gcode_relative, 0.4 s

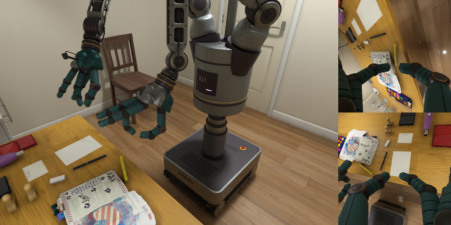R 808 -206 966, 48 32 -82, 19 -95 -25, 29, tips 0 -30 232, 37 164 207, 0 27 234, -37 164 206. L 728 79 875, 58 -10 -81, -74 36 -57, 24, tips 0 27 208, 37 -164 207, 0 -25 211, -37 -163 208. Camera 1107 689 1413, -58 -63 -52, -72 69 -2

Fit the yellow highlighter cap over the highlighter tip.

M2
